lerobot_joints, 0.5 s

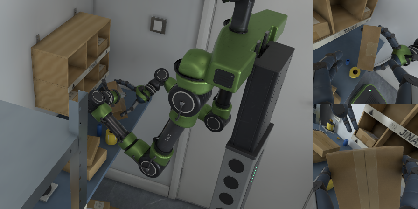R joints 3 -6 118 56 -93 1, 544 -65 212, 76 61 -20, 59 -54 60, 126, tips 0 -86 138, 12 85 140, -12 85 140. L joints 1 9 115 81 -106 71, 526 28 265, 41 -68 -60, -69 -66 28, 106, tips 0 62 146, 12 -61 147, -12 -61 147. Torso joints 640. Base. Camera -300 1294 1320, 35 -74 -57, -86 -49 11
{"right_j1.pos": 3.3, "right_j2.pos": -5.6, "right_j3.pos": 117.7, "right_j4.pos": 56.1, "right_j5.pos": -93.1, "right_j6.pos": 1.2, "right_grip.pos": 100, "right_thumb_x.pos": 0.0, "right_thumb_y.pos": -86.1, "right_thumb_z.pos": 137.7, "right_index_x.pos": 11.5, "right_index_y.pos": 84.7, "right_index_z.pos": 139.8, "right_middle_x.pos": -11.5, "right_middle_y.pos": 85.4, "right_middle_z.pos": 139.6, "left_j1.pos": 1.0, "left_j2.pos": 9.3, "left_j3.pos": 115.3, "left_j4.pos": 81.1, "left_j5.pos": -106.3, "left_j6.pos": 70.9, "left_grip.pos": 84, "left_thumb_x.pos": 0.0, "left_thumb_y.pos": 62.2, "left_thumb_z.pos": 145.6, "left_index_x.pos": 11.5, "left_index_y.pos": -61.3, "left_index_z.pos": 147.0, "left_middle_x.pos": -11.5, "left_middle_y.pos": -61.3, "left_middle_z.pos": 146.8, "t1.pos": 640.2, "forward.pos": 0.0, "left.pos": 0.0, "turn_left.pos": 0.0}

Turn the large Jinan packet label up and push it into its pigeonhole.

{"right_j1.pos": 0.5, "right_j2.pos": -1.7, "right_j3.pos": 117.2, "right_j4.pos": 51.2, "right_j5.pos": -98.4, "right_j6.pos": -9.9, "right_grip.pos": 100, "right_thumb_x.pos": 0.0, "right_thumb_y.pos": -53.8, "right_thumb_z.pos": 148.8, "right_index_x.pos": 11.5, "right_index_y.pos": 59.5, "right_index_z.pos": 148.6, "right_middle_x.pos": -11.5, "right_middle_y.pos": 57.2, "right_middle_z.pos": 149.4, "left_j1.pos": 1.0, "left_j2.pos": 9.2, "left_j3.pos": 115.4, "left_j4.pos": 81.1, "left_j5.pos": -106.3, "left_j6.pos": 70.9, "left_grip.pos": 85, "left_thumb_x.pos": 0.0, "left_thumb_y.pos": 62.4, "left_thumb_z.pos": 145.5, "left_index_x.pos": 11.5, "left_index_y.pos": -61.1, "left_index_z.pos": 147.0, "left_middle_x.pos": -11.5, "left_middle_y.pos": -61.1, "left_middle_z.pos": 146.9, "t1.pos": 640.4, "forward.pos": 0.1, "left.pos": 0.0, "turn_left.pos": 0.0}
